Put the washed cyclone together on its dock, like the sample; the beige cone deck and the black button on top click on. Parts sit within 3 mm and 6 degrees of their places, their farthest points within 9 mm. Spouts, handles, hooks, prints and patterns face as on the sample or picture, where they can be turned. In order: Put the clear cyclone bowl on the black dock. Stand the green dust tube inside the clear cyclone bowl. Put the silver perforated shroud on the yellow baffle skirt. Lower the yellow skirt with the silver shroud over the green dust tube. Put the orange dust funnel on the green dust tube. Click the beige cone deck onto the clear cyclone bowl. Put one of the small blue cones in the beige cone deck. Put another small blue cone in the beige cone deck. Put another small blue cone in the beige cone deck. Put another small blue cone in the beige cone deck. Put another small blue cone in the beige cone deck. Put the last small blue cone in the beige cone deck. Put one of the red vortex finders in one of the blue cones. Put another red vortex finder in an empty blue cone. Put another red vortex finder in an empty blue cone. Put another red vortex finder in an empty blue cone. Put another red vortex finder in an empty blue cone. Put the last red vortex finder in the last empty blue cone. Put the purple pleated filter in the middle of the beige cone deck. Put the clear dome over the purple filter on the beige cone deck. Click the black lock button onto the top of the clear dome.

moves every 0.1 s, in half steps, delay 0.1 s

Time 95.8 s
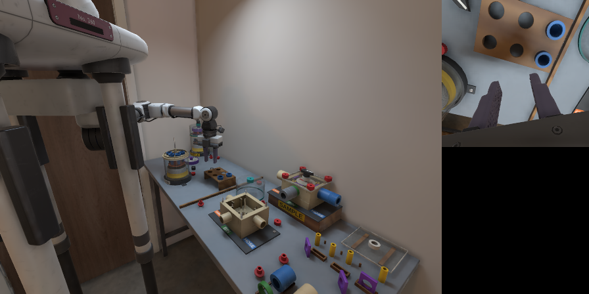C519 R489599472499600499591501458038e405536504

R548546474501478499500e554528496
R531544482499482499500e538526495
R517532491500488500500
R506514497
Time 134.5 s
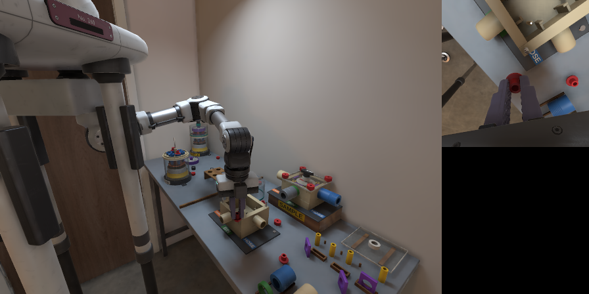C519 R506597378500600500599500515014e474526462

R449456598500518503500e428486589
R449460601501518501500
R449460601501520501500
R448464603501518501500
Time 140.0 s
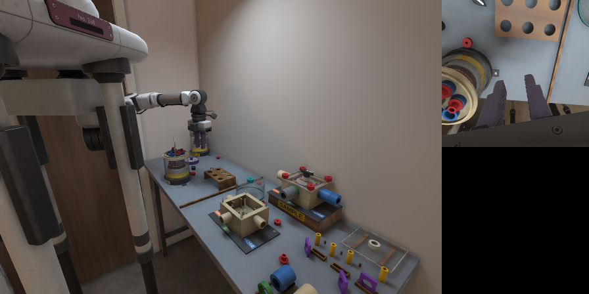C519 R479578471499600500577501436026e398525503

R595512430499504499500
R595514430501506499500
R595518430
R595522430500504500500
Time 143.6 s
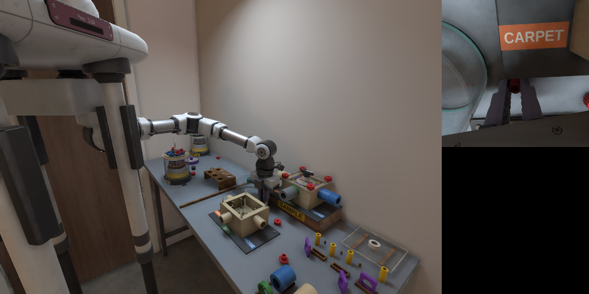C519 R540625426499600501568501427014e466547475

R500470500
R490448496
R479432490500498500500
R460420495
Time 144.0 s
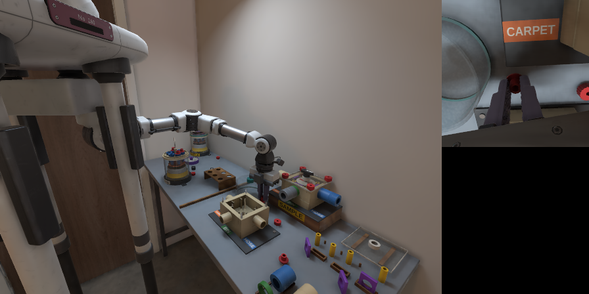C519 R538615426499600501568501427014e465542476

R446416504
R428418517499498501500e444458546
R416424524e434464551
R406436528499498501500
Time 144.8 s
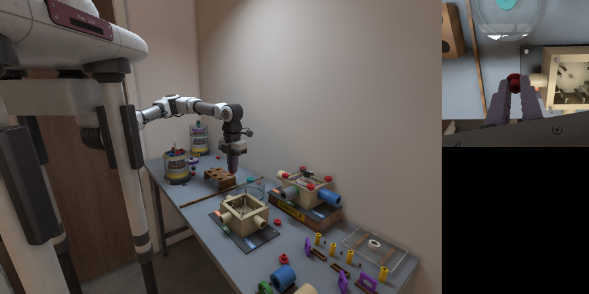C519 R504588435500600500570500429014e436527495

R395470548
R396474553500498503500
R396478556
R398480560499498501500
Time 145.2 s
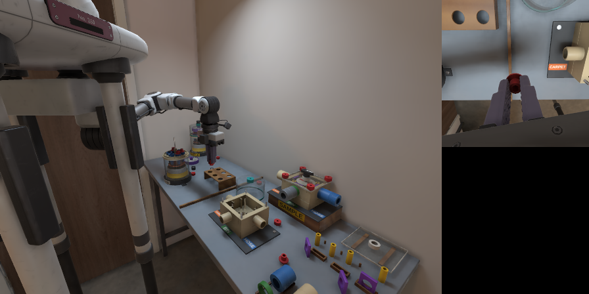C519 R483582446499600500571500430014e411525502

R399484564
R401486565500496500500
R404488568
R404488571
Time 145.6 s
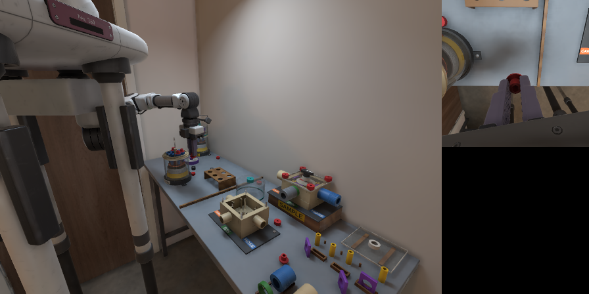C519 R462579459500600500573500431014e382527501

R405490572500498503500
R408494575
R412496576499498501500e379508444
R415500582500498500500e389492434
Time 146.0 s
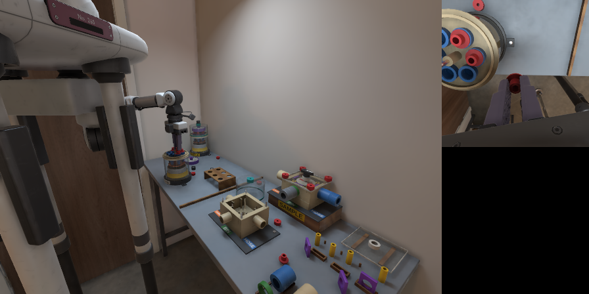C519 R443578474500600499573499432014e356532493

R422502586
R445506583501498501500
R472512573500496500500
R489520545
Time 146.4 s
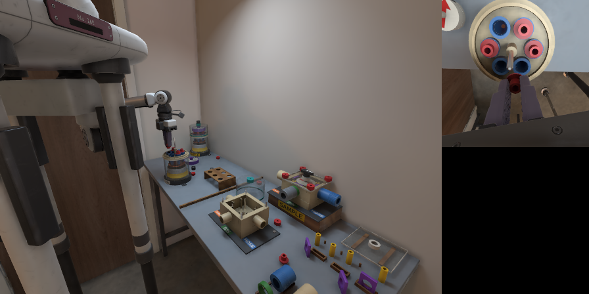C519 R431579491500600499575499433014e342534484

R497524517501498501500
R501516501
hold
hold
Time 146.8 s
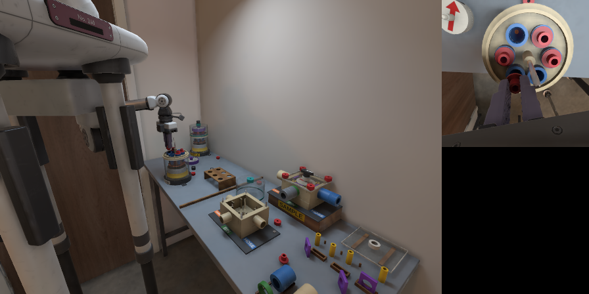C519 R431582493499600499575500434014e342535484

hold
R500510500
R500520500
R500522500
R500518500
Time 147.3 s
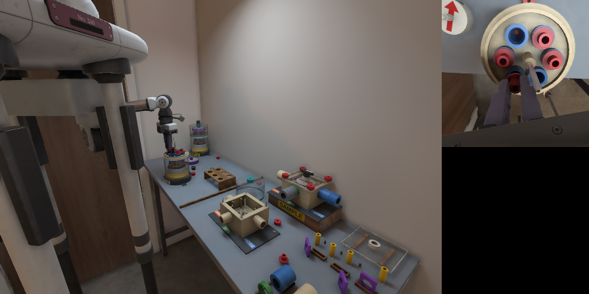C519 R431585493499600499575500434014e342537484

R500514500
R500510500
R500506500
hold
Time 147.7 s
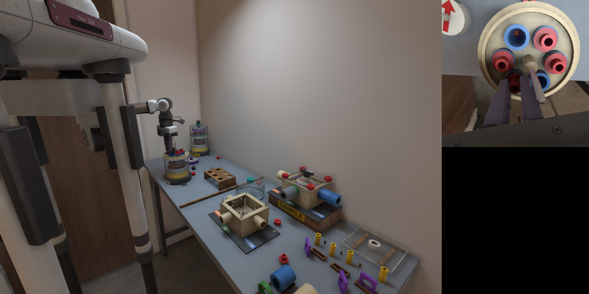C519 R431587493499600499575500434014e342538484

hold
R500500500500500500510
R500500500500500500506
hold
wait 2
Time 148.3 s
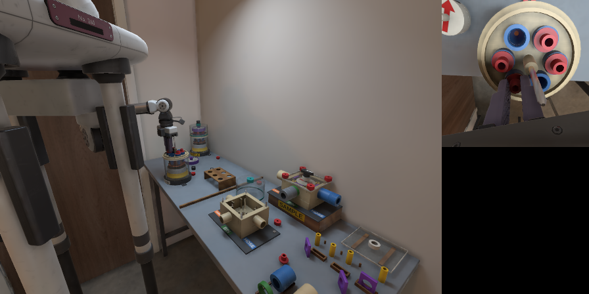C519 R431587493499600499575500434020e342538484

hold
R500498500
R500484500
R504470496
R517464474500496500500
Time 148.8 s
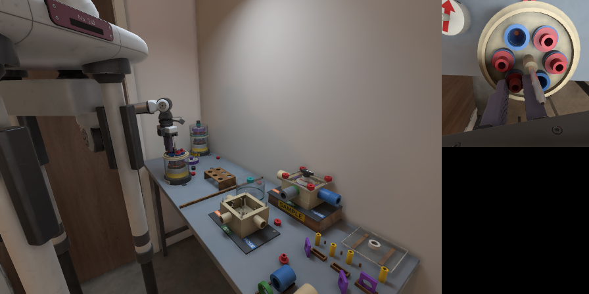C519 R431585493499600499575500434020e342536484

R532468447500494500506
R548478421500492500500
R559490407500492500500
R565500401500490500500
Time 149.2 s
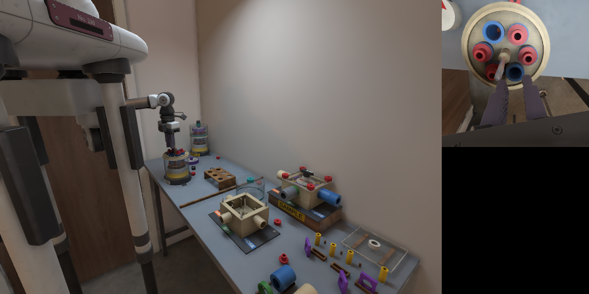C519 R439580481499600500578500438026e351530490

R568506401499490499500
R568508401499490499500
R569510403499492499500
R569510403499492499500
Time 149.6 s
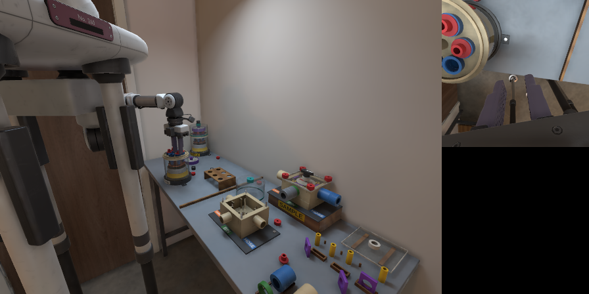C519 R452580461499600500582501443026e373523498

R569510403499492499500
R570512404499490499500
R572512405497490500500
R572512405499492501500
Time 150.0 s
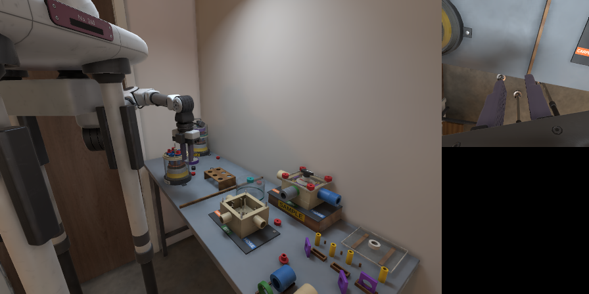C519 R466583441499600500586501449026e403516500

R573512407500492500500
R573514407500492497500
R575516408499492499500
R575518411499492499500e628520451
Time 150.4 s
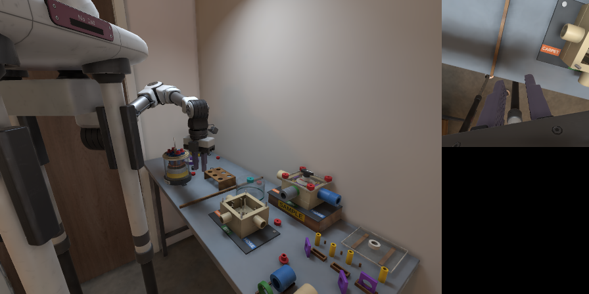C519 R481586422499600500589501454026e432513492

R578518411499490499500e624540447
R576520412499490499500e612540442
R576520412500492500500
R578522414500492497500
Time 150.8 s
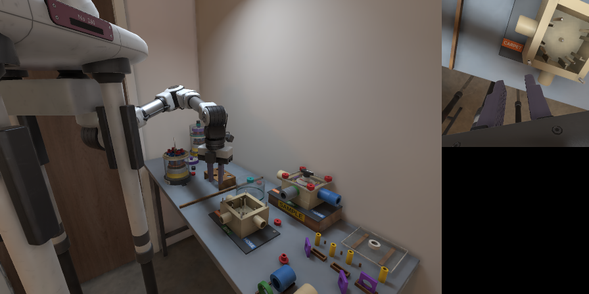C519 R497590403498600500592502460026e456520480

R581524414500492497500
R581526417499490499500
R581528419499490499500
R581534422499492499500
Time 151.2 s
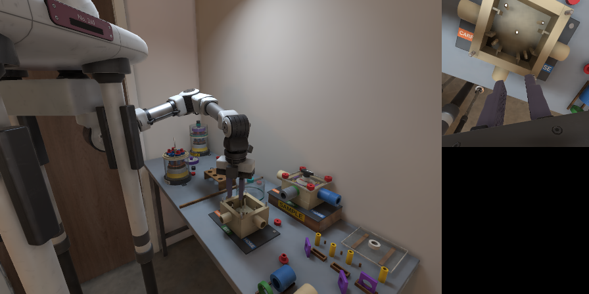C519 R513595386499600500594502466026e473524462

R581538422500492500500
R579548427500492500500
R578554431500492497500
R571560438500490497500
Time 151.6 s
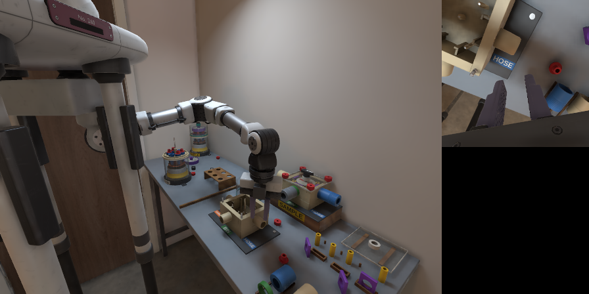C519 R529604370498600501596502471026e484532443

R563560447499490499500
R546552464499492499500
R528542480500494497500
R513524493500496497500
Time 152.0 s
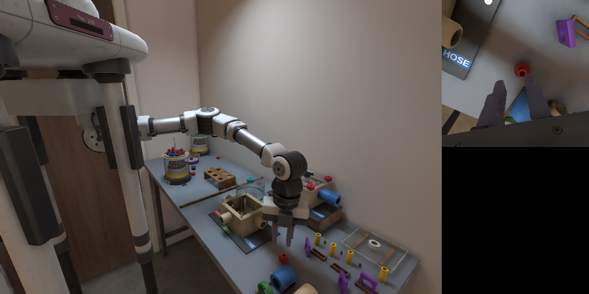C519 R540615360499600501597502477026e488539430

hold
hold
hold
hold
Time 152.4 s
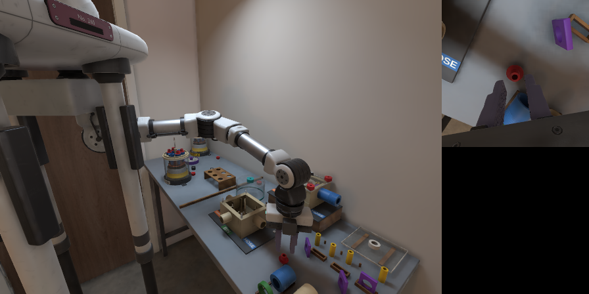C519 R541617359500600501598501479026e488540430

hold
R500514500
R500528500
R500536500
R500530500
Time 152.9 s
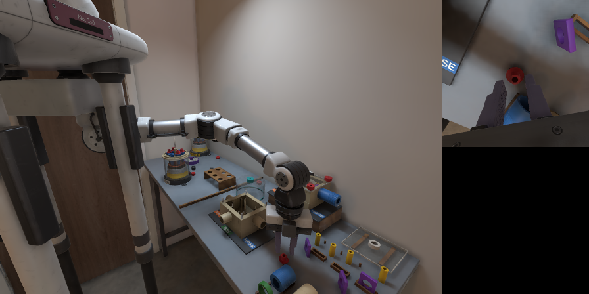C519 R541621359500600501598501479026e488542430

R500520500
R500512500
hold
hold
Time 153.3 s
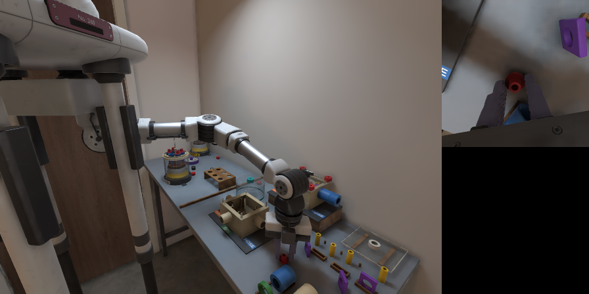C519 R541625359500600501598501479026e488544429

R500500500500500500484
hold
hold
hold
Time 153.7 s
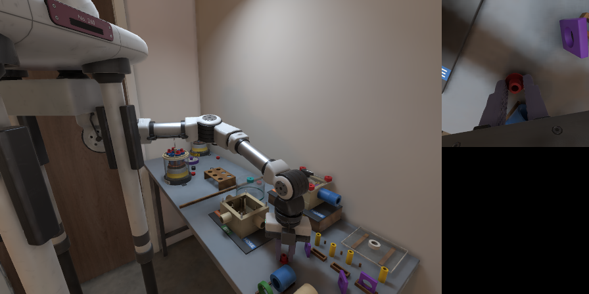C519 R541625359500600501598501479014e488544429

hold
hold
R500500500500500500496
R500500500500500500505
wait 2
R500486500
R497470503
R483448517500498500500
R467434535500494500500
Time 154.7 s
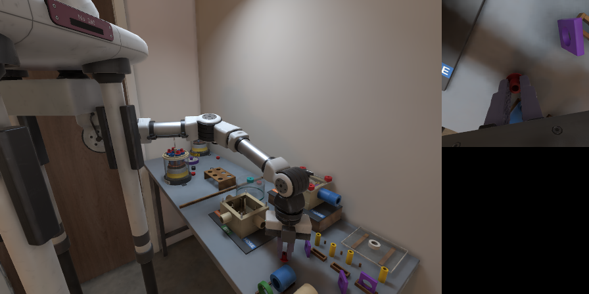C519 R540621360500600501598500479014e488541432

R453422552500492500500
R444420560500492503500
R439424569500490503500
R436432575501490501500
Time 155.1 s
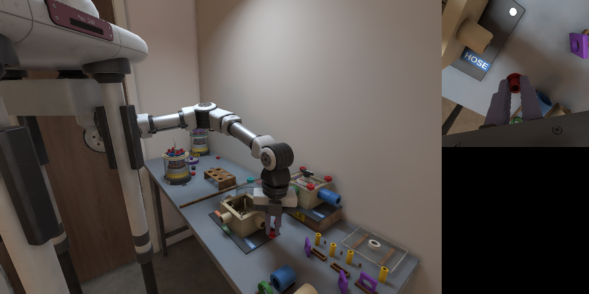C519 R531605370500600501599500484014e482530448

R433442580500490500500
R432450585500490503500
R429460587500490503500
R428466589501490501500
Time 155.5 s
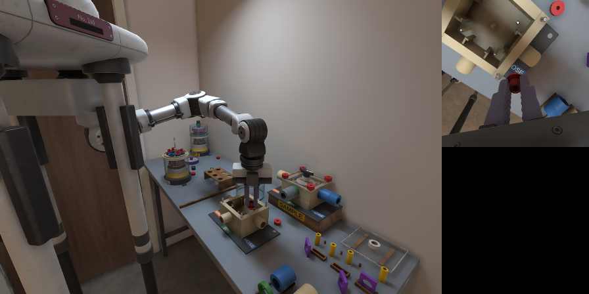C519 R517593387500600500600500492014e469521466

R427470590500490500500
R427472590499490501500
R427476590500490503500
R427478590501492501500
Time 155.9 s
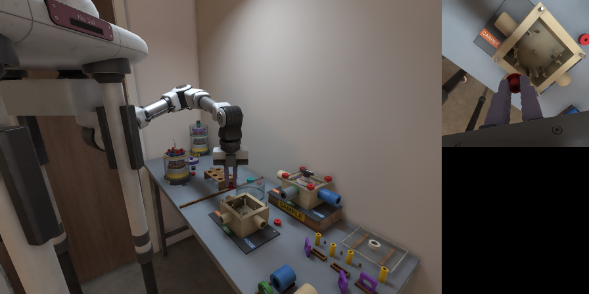C519 R502587405500600500600500499014e451516483

R425480592501492501500
R425480592499490501500
R425482592499490501500
R425482592501492501500
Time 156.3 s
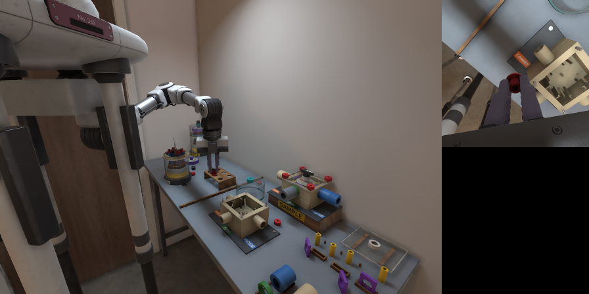C519 R487583424500600499600500505014e427514495

R425484592501492501500
R425484589500490503500
R424486590499490501500
R425488592501490501500
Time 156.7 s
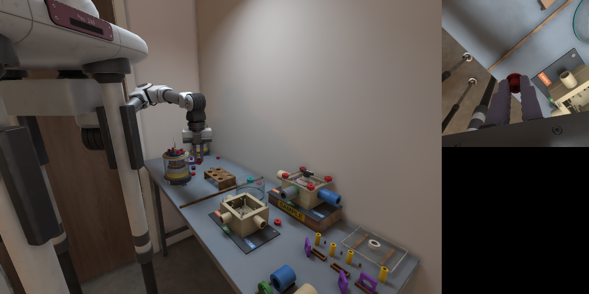C519 R472579442499600499599501511014e398516500

R425490592501490501500
R425490589501492501500
R425492592500490500500
R425496592500490500500
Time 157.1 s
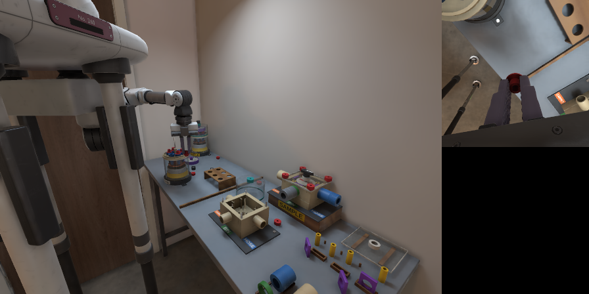C519 R456577461500600499598500518014e370522497

R425500592501490501500
R425502589501490501500
R435510579501490501500
R447516563501490501500
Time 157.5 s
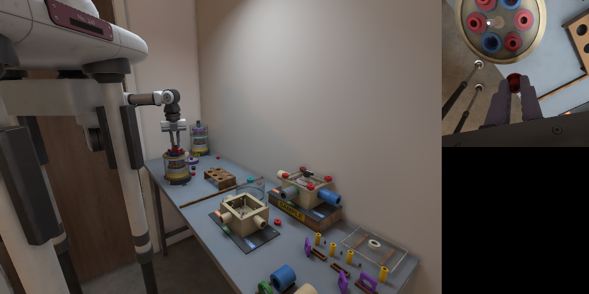C519 R441577479500600499597500525014e349528488

R471524536501492501500
R490526513500494500500
R500518500
R501508499500498500500
